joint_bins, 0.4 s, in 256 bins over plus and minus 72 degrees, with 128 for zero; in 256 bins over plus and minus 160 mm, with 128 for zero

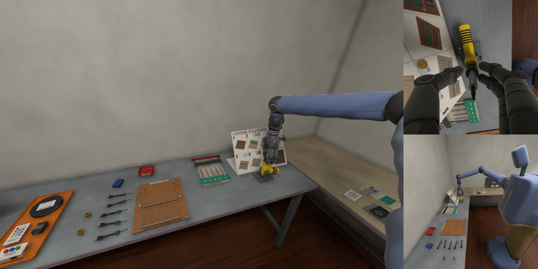R joints 118 60 -131 84 -76 15 -54, 771 -645 952, -1 0 -100, -96 26 1, 33, tips 0 -28 177, 15 27 178, -15 27 178. Torso joints 676. Base. Head -16 27. Camera 144 -34 1522, 86 -24 -46, -27 -96 0

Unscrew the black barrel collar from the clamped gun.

123 130 137 127 123 125 201 54 128 128 128 128 128 128 128 128 128 130 128 128 128 128 128
